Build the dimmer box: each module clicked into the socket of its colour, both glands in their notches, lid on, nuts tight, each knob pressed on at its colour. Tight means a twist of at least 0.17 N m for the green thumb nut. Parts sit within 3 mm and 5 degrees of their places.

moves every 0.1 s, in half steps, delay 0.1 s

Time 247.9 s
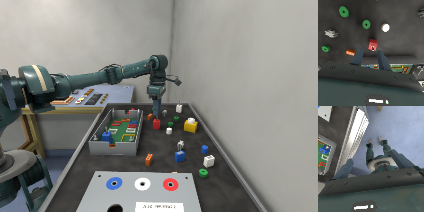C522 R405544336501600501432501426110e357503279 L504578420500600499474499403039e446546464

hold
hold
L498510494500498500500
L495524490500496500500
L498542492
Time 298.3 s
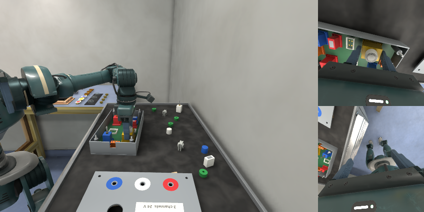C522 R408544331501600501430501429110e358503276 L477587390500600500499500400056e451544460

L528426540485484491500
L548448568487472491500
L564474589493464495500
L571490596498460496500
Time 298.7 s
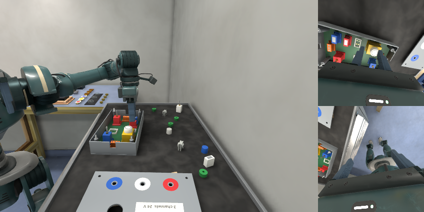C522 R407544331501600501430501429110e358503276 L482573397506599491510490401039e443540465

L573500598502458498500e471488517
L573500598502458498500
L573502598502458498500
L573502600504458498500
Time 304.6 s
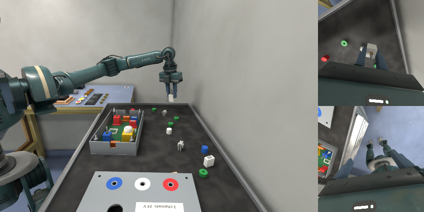C522 R408545331500600501430501429110e358503276 L523571456513599502582491444026e441534466

L403504420498542502500
L404502418498542502500
L402500418498542502500
L402498418498542502500
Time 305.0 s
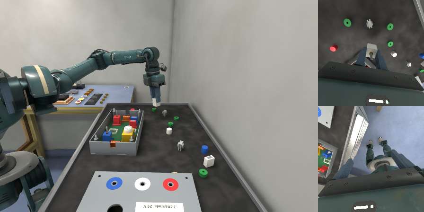C522 R408545331500600501430501429110e358503276 L500572438512599498559491420026e426529472

L402498418498542500500e467508513
L404498418500542500500
L404498418498542500500
L405498420498542500500
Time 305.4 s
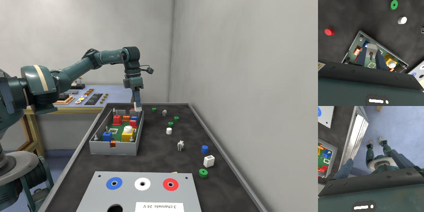C522 R408544331500600501430501429110e358503276 L479572421511599494533491406026e419529475

L413510425502540502500
L424524434507536505500
L450532454511524507500
L478532478510512505500
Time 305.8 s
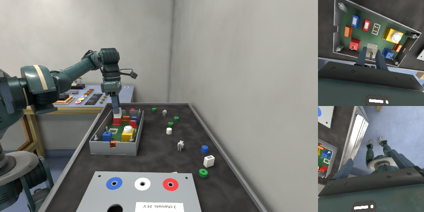C522 R407544331501600501430501429110e358503276 L460574407507600494506494400026e420530475

L495526492508504503500
L500518498
L500512500
L502506500
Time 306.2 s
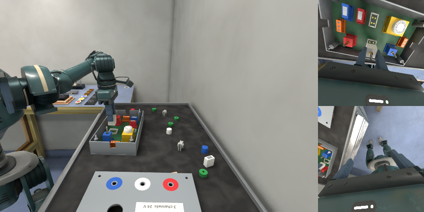C522 R408545331501600501430501429110e358503276 L457580404504600500501500400026e426530473

L502504500
hold
hold
hold
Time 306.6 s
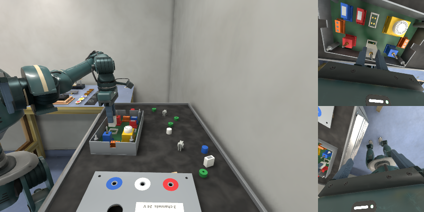C522 R408545331501600501430501429110e358503276 L457581404505600500501500400026e426530473

L500506500
L500522498
L500536498502502500500
L502540500
L502536500
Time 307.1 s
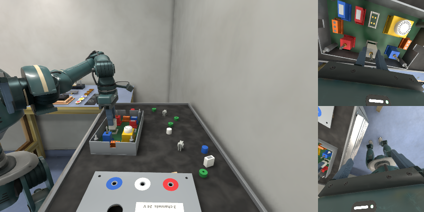C522 R408545331501600501430501429110e358503276 L457585404505600500500500400026e426530473

L500530500
L502530502
L502532502
L502536502
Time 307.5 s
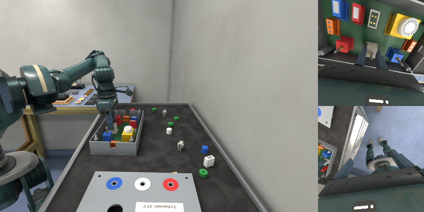C522 R407544331501600501430501429110e358503276 L457589404506600500500500400026e426529473

hold
L502534502
L502532502500500504500
hold
hold
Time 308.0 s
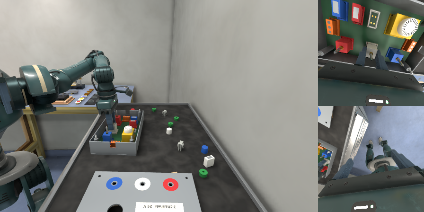C522 R407545331501600501430501429110e358503276 L457589404506600500500500400026e426529473

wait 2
L504504502
L502506502500500504510
L502504502500500502506
L500498500
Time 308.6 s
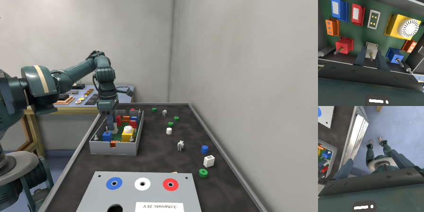C522 R408545331500600501430501429110e358503276 L458589404505600500500500400033e426530473

L498482498
L500466498
L506438497494500499500
L515418493488498497495
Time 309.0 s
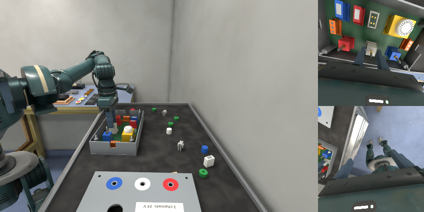C522 R408544331501600501430501429110e358503276 L458584404505600500500500400032e426530473

L546430478486494495500
L583456461490490495500
L608482448494486497500
L613496442498484498500
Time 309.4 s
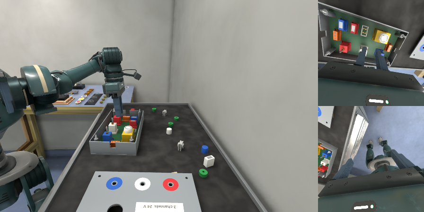C522 R407544331501600500430501429110e358503276 L467572399508599492503491400027e432532471

L611502442500486498500
L611504444500486498500
L613506444502484498500e600598387
L613506444502484498500e578564387
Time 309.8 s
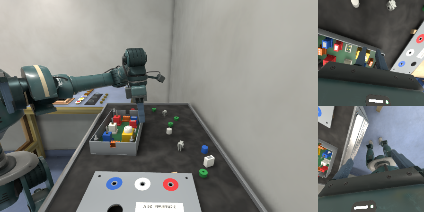C522 R408544331501600500430501429110e358503276 L493571386510599491515490402027e456547455

L613500442504486498500e559514398
L611500444504486498500e548482405
L614498446504486496500e540470406
L614500448504486496500e533474397
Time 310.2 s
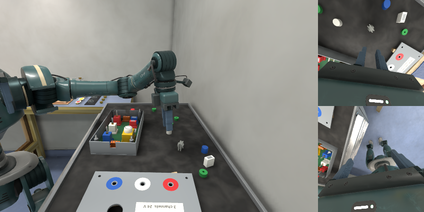C522 R408544331501600500430501429110e358503276 L516571374510599494525492404027e470554433

L608500450502486496500e527474393
L598502453500488496500
L587510460499490494500
L573524467499492494500
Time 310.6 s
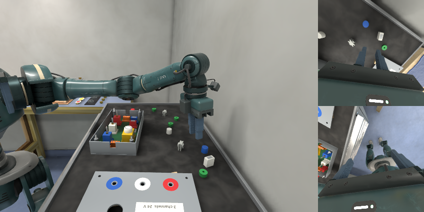C522 R408544331501600500430501429110e358502276 L537572364511599495534492406027e475548410

L562536474499492494500
L539538485
L518532494
L506520501
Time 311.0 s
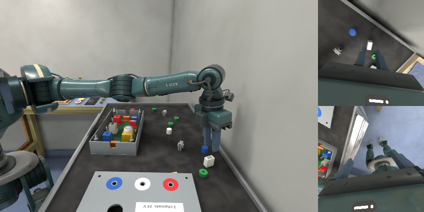C522 R408545331501600501430501429110e358502276 L547579358513599495538491408027e475543394

L504512502
L502506500
hold
hold
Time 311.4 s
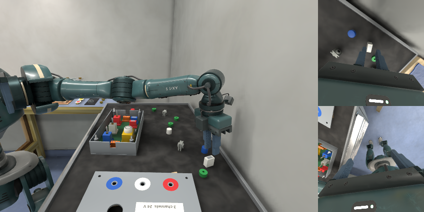C522 R408545331501600501430501429110e358502276 L548581359514599495538490408027e475545394

L500502500
L498510500502498502500
L498520500502498504500
L498536500500498504500
L498546500500498502500
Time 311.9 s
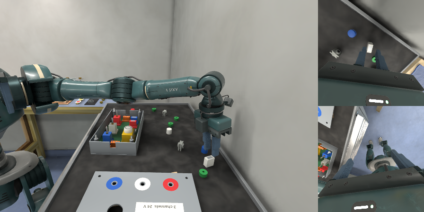C522 R408544331501600501430501429110e358502275 L547583359513599497539492408027e475546394

L500542502
L500530498
hold
L500504500
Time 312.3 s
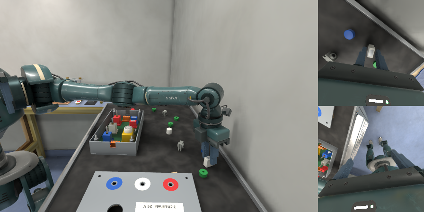C522 R408545331501600501430501429110e358502275 L547591359512599497540492409027e475550395

L500500502
L500500500500500500479
hold
hold
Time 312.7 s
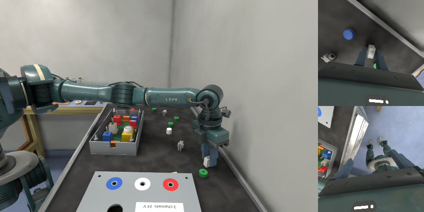C522 R408545331501600501430501429110e358502275 L547592359512599497540492409022e475551395

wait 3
L500500500
hold
hold
L500486500
L500466500
